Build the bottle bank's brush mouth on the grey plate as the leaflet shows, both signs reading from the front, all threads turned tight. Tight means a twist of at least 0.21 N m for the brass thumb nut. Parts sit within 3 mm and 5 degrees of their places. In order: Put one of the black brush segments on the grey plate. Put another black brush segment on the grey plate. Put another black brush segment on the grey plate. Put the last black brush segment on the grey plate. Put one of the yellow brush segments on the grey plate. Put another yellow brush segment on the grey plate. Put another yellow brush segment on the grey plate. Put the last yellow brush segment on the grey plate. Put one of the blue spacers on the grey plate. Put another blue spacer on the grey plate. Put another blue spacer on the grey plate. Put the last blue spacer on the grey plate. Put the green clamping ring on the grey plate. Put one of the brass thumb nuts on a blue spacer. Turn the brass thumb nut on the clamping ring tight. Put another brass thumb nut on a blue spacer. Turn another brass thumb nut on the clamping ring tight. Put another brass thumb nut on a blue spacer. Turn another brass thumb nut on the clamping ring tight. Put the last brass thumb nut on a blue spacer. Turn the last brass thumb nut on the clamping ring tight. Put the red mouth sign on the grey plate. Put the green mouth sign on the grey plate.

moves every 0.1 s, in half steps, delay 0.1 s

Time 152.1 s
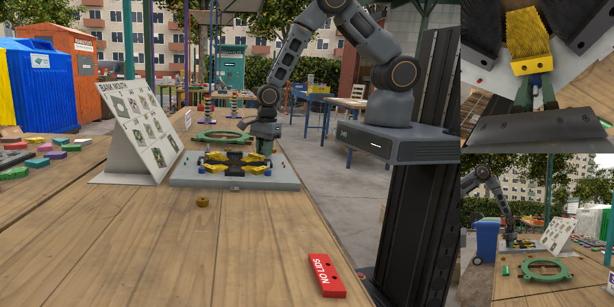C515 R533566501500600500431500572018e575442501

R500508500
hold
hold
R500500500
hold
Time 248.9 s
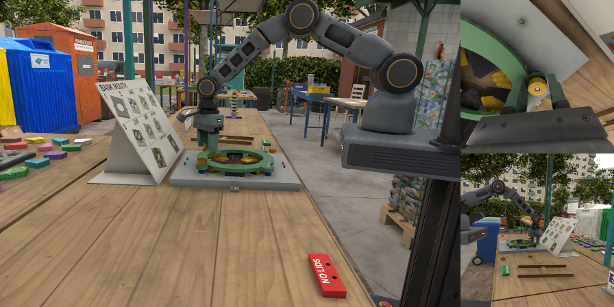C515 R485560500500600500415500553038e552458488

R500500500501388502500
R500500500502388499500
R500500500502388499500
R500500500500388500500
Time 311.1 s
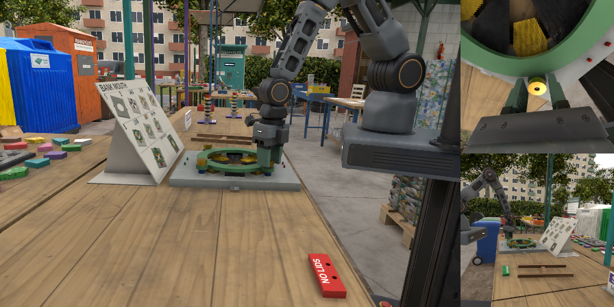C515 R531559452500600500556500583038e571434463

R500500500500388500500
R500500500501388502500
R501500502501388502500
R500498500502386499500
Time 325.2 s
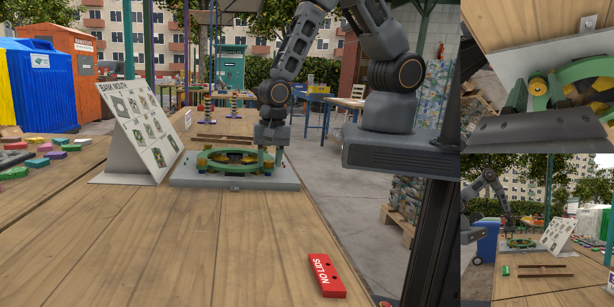C515 R531559452501600500404501470038e570435463

R501500502501386502500
R501500502501386502500
R500500500500388500500
R500500500500396500481
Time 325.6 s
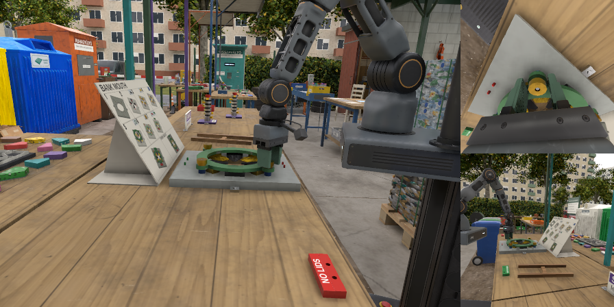C515 R531559453500600500451500413038e570435463

R500500500500434500500
hold
hold
hold
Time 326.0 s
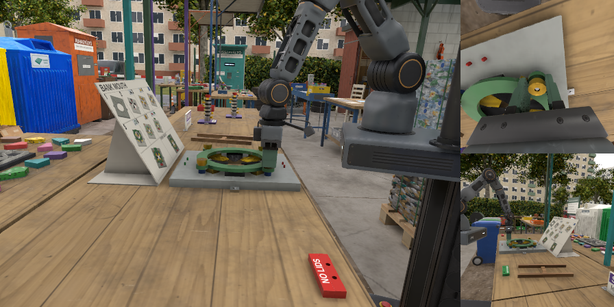C515 R531559453500600500489500401028e570435463

hold
R500500500500500500500
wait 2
R500500500500548500500
R500500500500596500500
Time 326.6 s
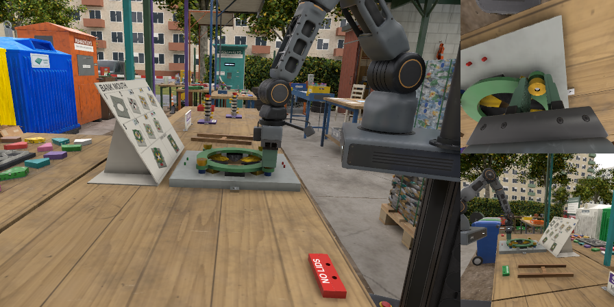C515 R531560453500600500464500407027e570435463

R500500500500612500500
R500500500500612500500
R500500500498612501500
R500500500498612501500
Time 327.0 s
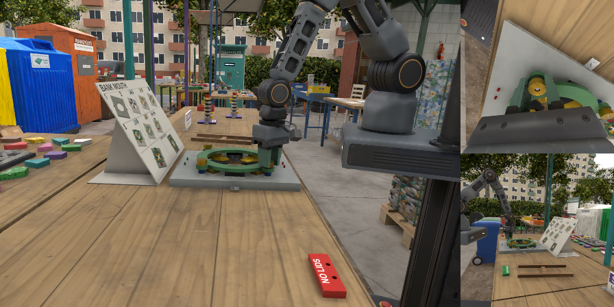C515 R531560452500600501406500466027e570435463

R500500500498614501500
R500500500498614501500
R500500500498612501500
R500500500497612500500
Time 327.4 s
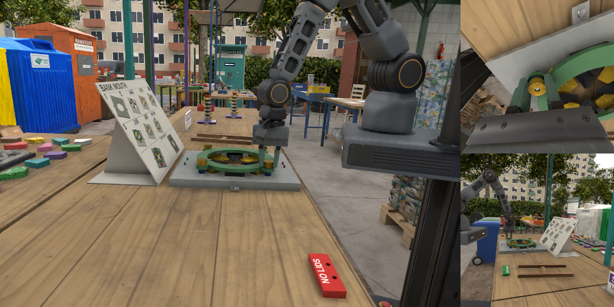C515 R531560452500600500408500539027e570435463

R500500500497612500500
R500500500499614498500
R500500500499614498500
R502500499497614500500
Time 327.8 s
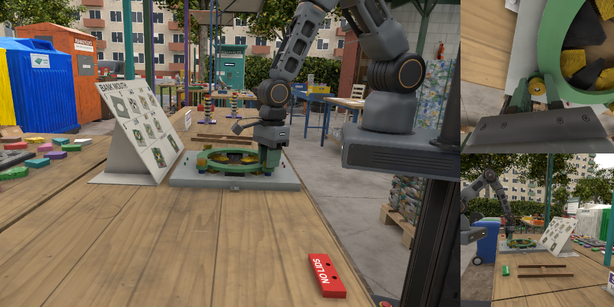C515 R531560453500600500470500595027e570435463

R502500499497614500500
R502500499497612500500
R502500499497612500500
R502500499497614500500
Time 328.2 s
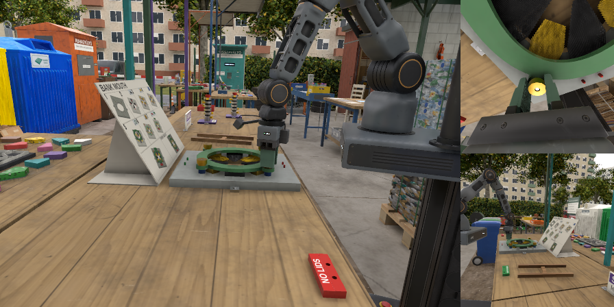C515 R531560453500600500562500579027e570435463

R502500499498614501500
R502500499498612501500
R502500499498612501500
R502500499498614501500
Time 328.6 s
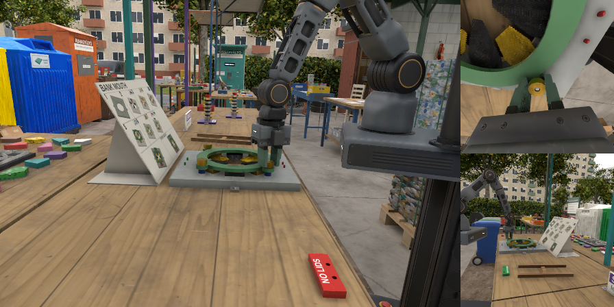C515 R531560453500600501599500515027e570435463

R502500499498614501500
R500500500498612501500
R499500498498612501500
R499500498498606501511
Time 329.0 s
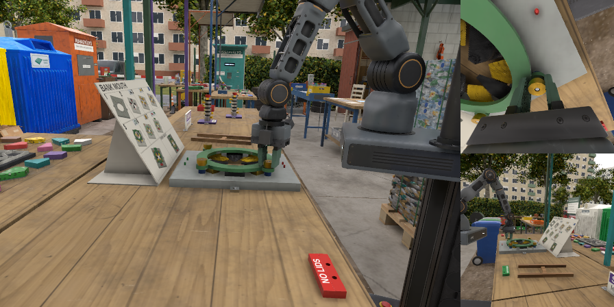C515 R531560453500600500576500435027e570435463

R499500498498566501500
hold
hold
R501500502500500500500
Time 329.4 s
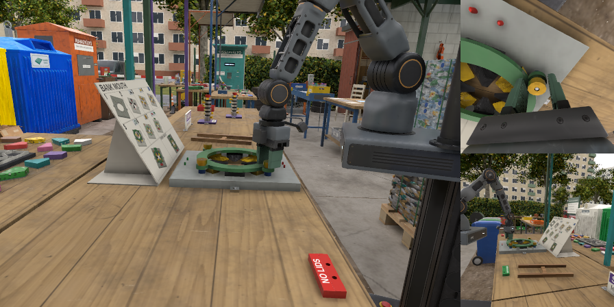C515 R531560453500600500554500416038e570435463

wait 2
R500500500500452500500
R500500500500404500500
R500500500500388500500
R500500500501388502500
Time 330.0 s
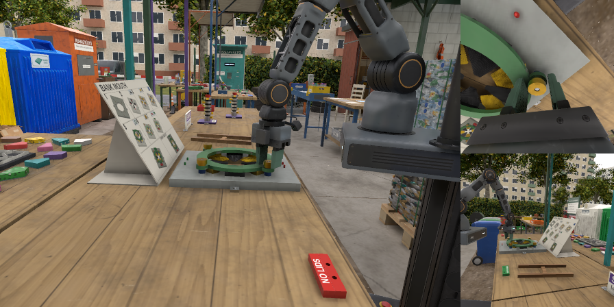C515 R531560453500600500586500449038e570435463

R500500500501388502500
R500498500500388500500
R500500500500386500500
R500500500500388500500
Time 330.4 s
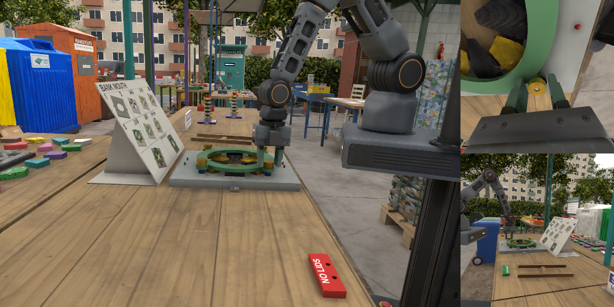C515 R531560453500600500591501542038e570435463

R500500500502388499500
R500500500501386502500
R500500500501386502500
R500500500500388500500
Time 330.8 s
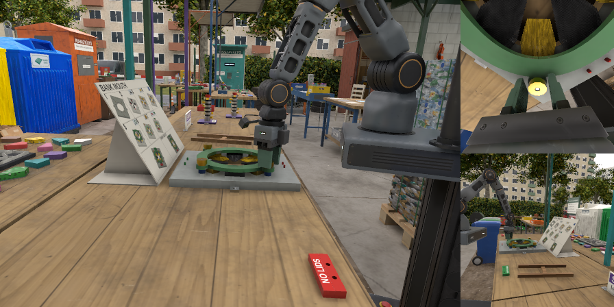C515 R531560452500600500527500596038e570435463

R500500500502388499500
R500500500503388500500
R500500500500388500500
R500500500500386500500
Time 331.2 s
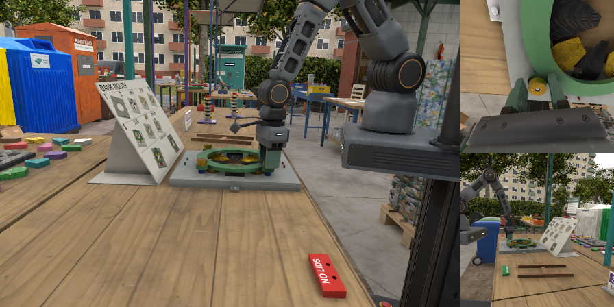C515 R531560452500600500454500589038e570435463

R500500500500386500500
R500500500501388502500
R501500502501388502500
R501498502500388500500
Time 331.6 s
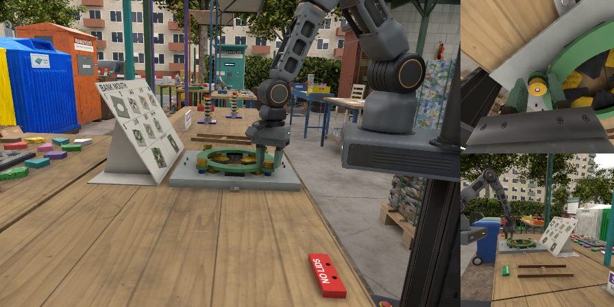C515 R531560452500600500401500513038e570435463

R500498500502388499500
R500500500501386502500
R500502500501386502500
R500500500500388500500
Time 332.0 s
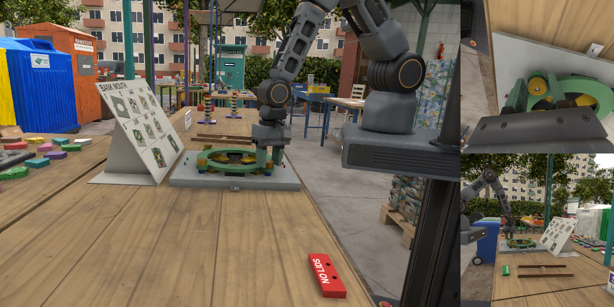C515 R531560452500600500419500441038e570435463

R500500500500388500500
R500500500501396502481
R500500500501434502500
hold
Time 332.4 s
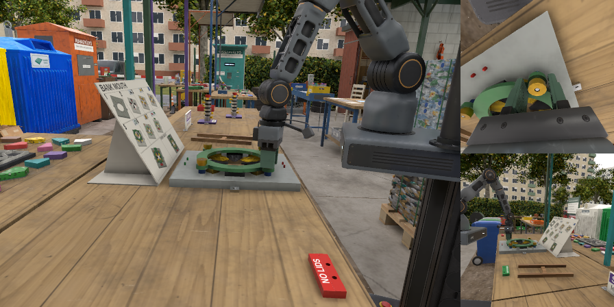C515 R531560452499600500484500401038e570435463

hold
hold
hold
hold
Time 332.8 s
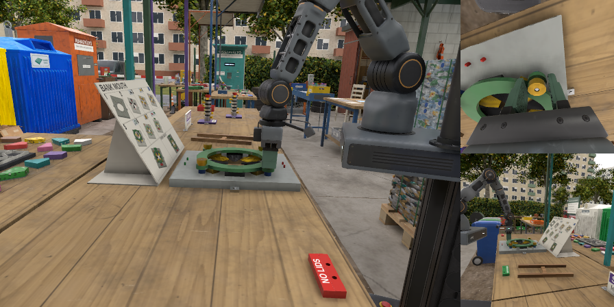C515 R531560452499600500488500401029e570435463

hold
hold
hold
R500500500499546498500
R500500500499594498500
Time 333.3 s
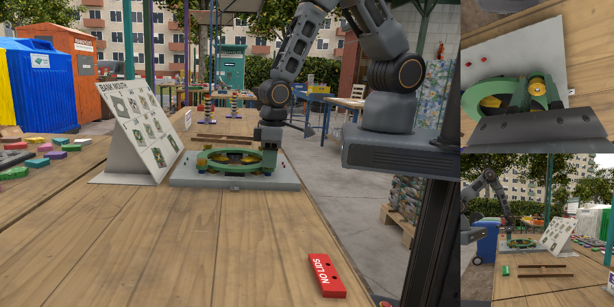C515 R531560453500600500474500403027e570435463

R500500500499610498500
R500500500499612498500
R500500500499612498500
R500500500497612500500
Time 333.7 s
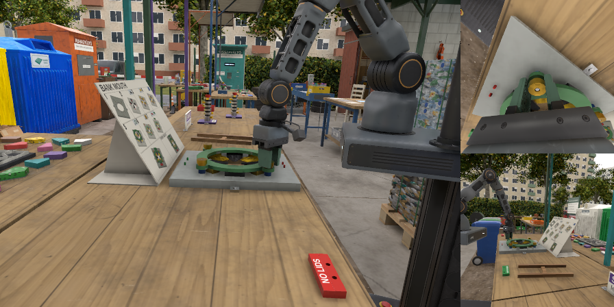C515 R531560452500600501416500446027e570435462

R500500500497612500500
R500500500497612500500
R500500500500612500500
R500500500500612500500
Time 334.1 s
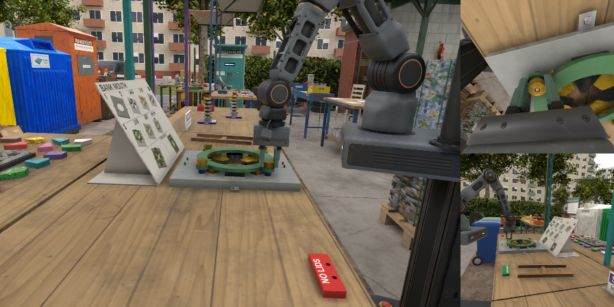C515 R531560452500600500407500538027e570435463

R500500500497612500500
R500500500497610500500
R500500500497612500500
R502500499499612498500
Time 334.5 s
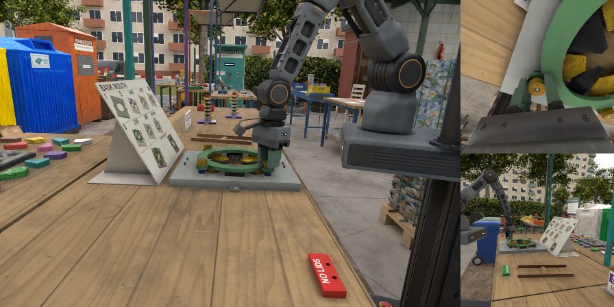C515 R531560453500600500457500590027e570435463

R502500499497612500500
R502500499497606500500
R502500499497576500500
R502500499497544500500
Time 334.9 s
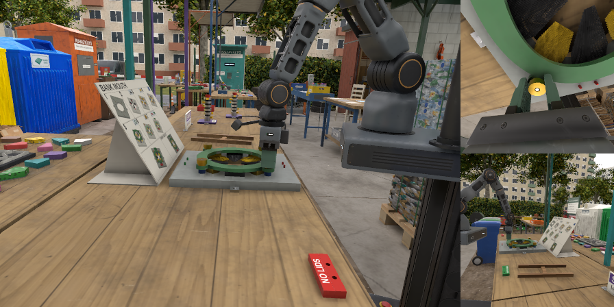C515 R531560453500600500539500592027e570435463

R502500499497528500500
R502500499498526501500
R502500499498526501500
R502500499498526501500
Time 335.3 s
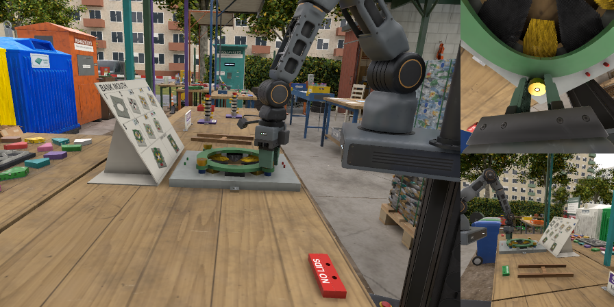C515 R531560453500600500555500583027e570435463

R502500499498526501500
R502500499498526501500
R502500499498526501500
R502500499497526500500
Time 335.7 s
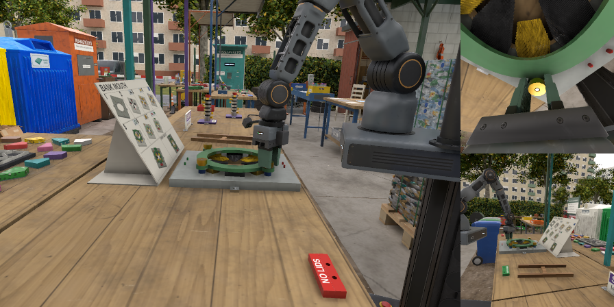C515 R531560453500600500572500569027e570435463

R502500499497526500500
R500500500500496500500
hold
hold
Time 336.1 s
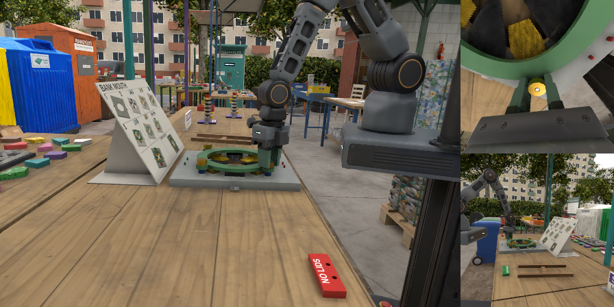C515 R531560453500600500575500566027e570435463

hold
hold
R500500500500502500500
R500500500500508500500
R500500500500514500500
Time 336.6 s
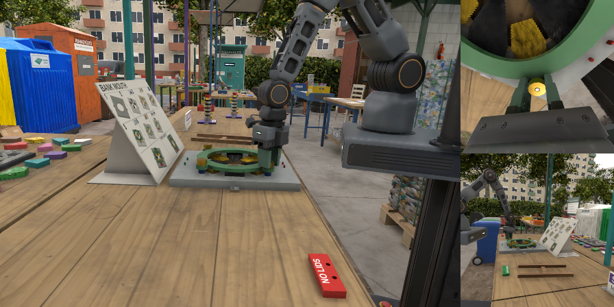C515 R531560453500600500577500564027e570435463

R500500500500516500500
R500500500500512500500
R500500500500508500510
R500500500500506500509
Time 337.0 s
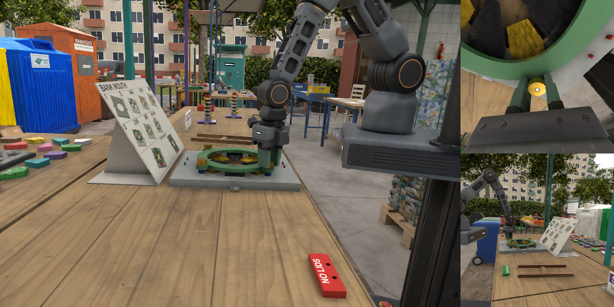C515 R531560453500600500580500561027e570435463

hold
hold
hold
hold
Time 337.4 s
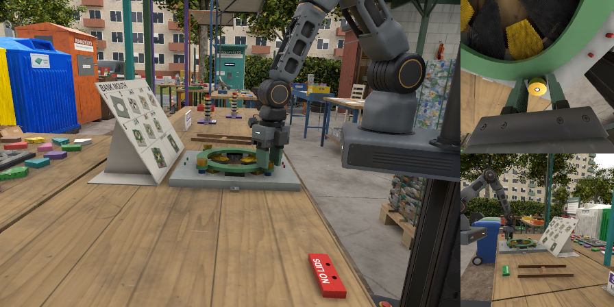C515 R531560453500600500581500559037e570435463

hold
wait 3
R500482500
R500464500500498500540
R502454493500498500540
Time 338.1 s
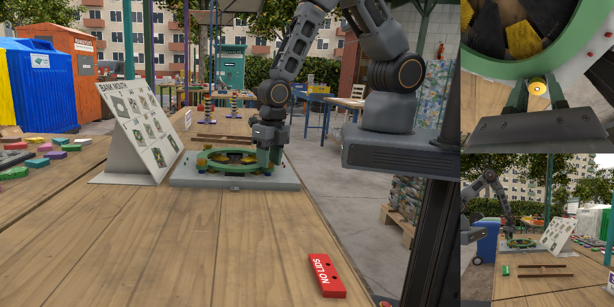C515 R530557453500600500581500559036e572433463

R503454482500498500540
R504470452500494500540
R508490420500488500540
R510500392500480500538
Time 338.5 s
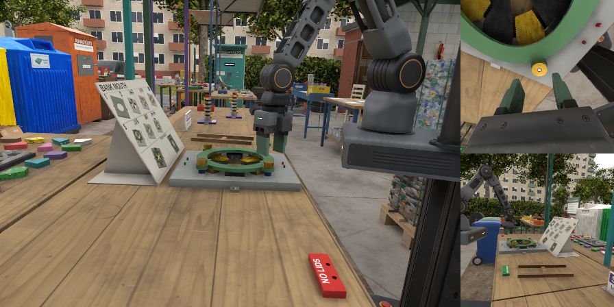C515 R532550442500600501577500563065e578430459

R511502375500474500500
R513500365500466500500
R512500361499456498500
R512500363499450498500
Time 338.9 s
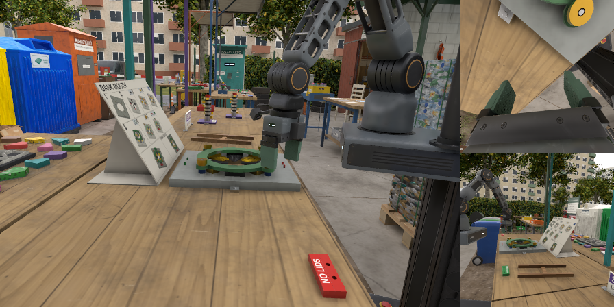C515 R534550417500600501562499578094e579434445

R512500363497448500500
R512500361498448501500
R512500361500452500500
R512500363499458498500
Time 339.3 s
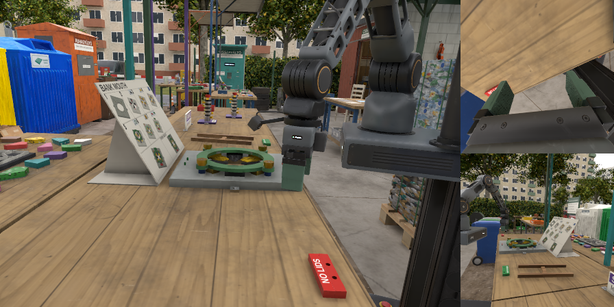C515 R537550387499600501528499596094e580443431

R512502366497464500500
R511510377498474501500
R510524394500482500500
R506550427497490500500
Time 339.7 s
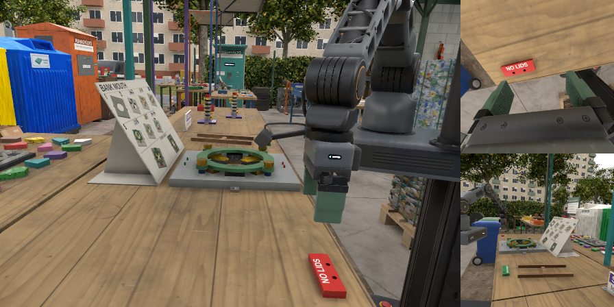C515 R540551359500600501505499600094e581459417

R502568459497494500500
R499556483
R496534495
R498518501
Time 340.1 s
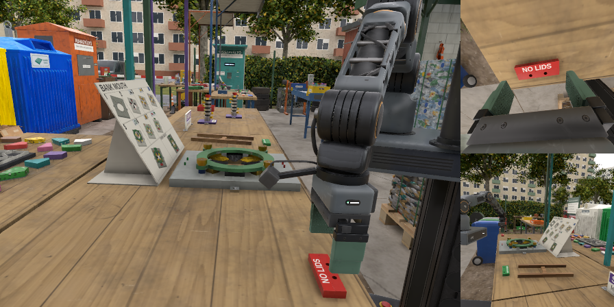C515 R541564351500600500501500600094e580470412

R498510501
hold
hold
hold
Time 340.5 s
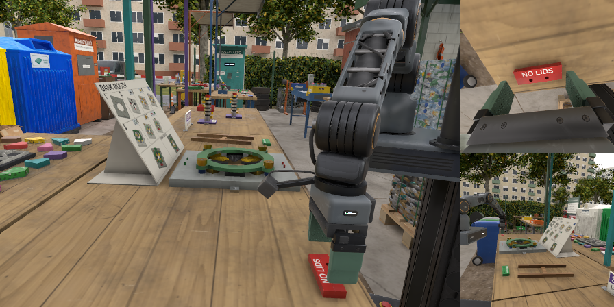C515 R540565351500600500501500600094e580471412

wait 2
R500502503
R500506503
R497514503500502500500
R497520503
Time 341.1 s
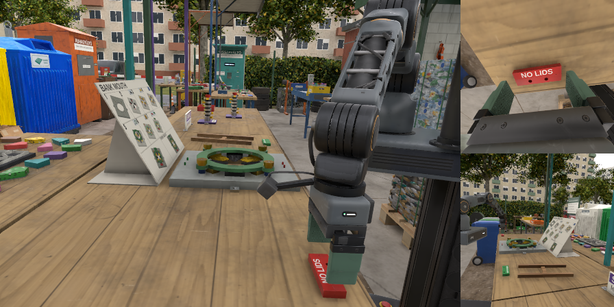C515 R540566351500600500501500600094e579472412

R498524501
R500526500
R500522500
R500514500
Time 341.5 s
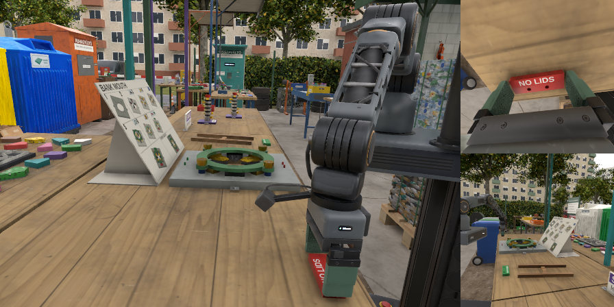C515 R540572351500600500502500600094e579475411

R501506502
R500502500
hold
hold
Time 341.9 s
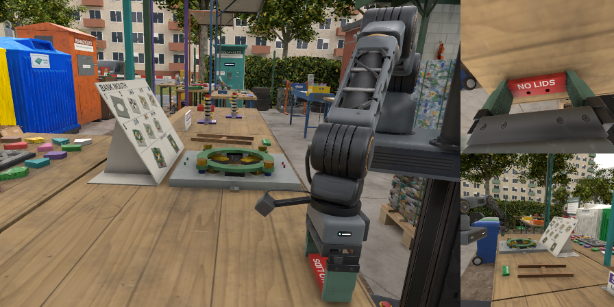C515 R540573351500600500502500600094e579476411

R501500502500500500486
hold
hold
hold
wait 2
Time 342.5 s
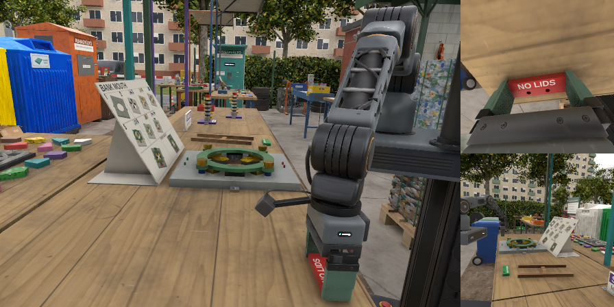C515 R540573352500600500502500600089e579476411

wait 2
R500482500
R500460506
R501434523
R502422546
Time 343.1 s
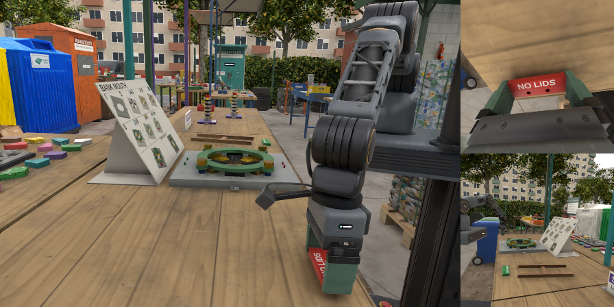C515 R540565353500600500502500600089e579468414

R502444580
R504476610
R504494628
R505500635
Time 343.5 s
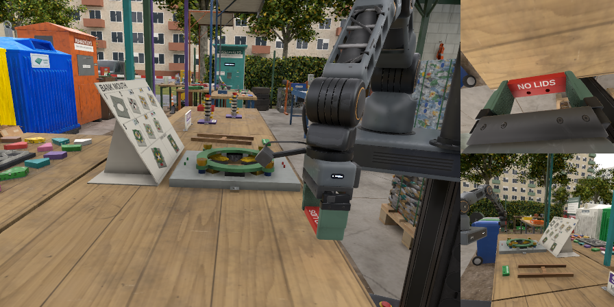C515 R541557375500600499502501600089e580449425

R505502638
R503502639
R505500641
R506500639
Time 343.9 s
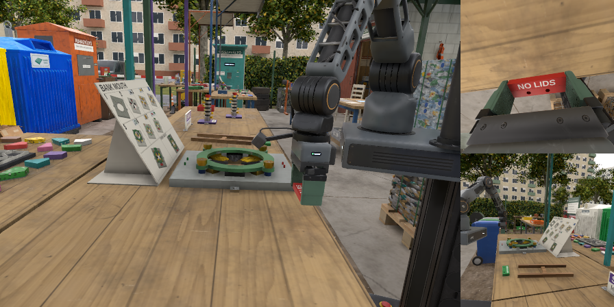C515 R541557402500600499502501600089e579438439

R505502638
R503502639503500500500
R503500639
R505500641
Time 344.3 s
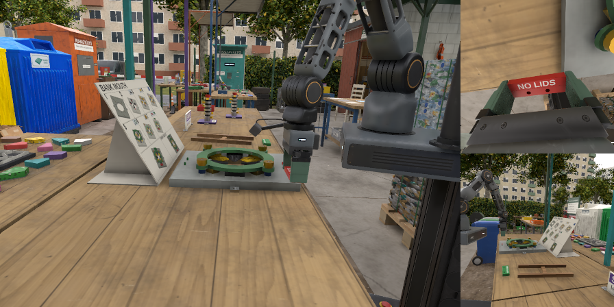C515 R542557436500600499502501600089e578431454

R503502639
R503502636
R504504625
R503508605
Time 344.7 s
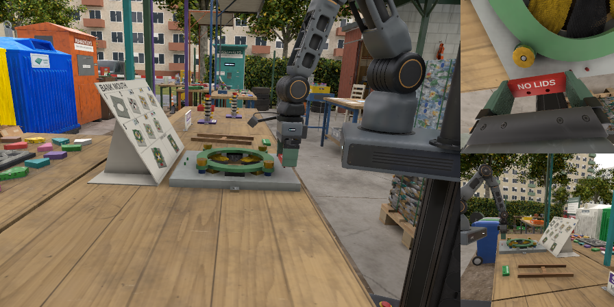C515 R543557462500600499502501600089e577429470

R501516572
R501522541
R500518518
R497510505501500502500
